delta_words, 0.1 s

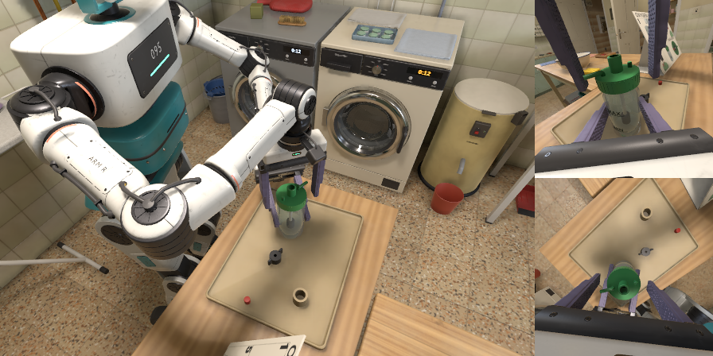R 33 565 486, -1 100 0, -96 -1 -28, 108. L 36 641 478, 21 34 -92, -98 0 -22, 67. Base. Camera 703, -3 72 70, 100 4 0

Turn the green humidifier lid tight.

R right 0 ccw 27 L right 0 close 10 B500500500
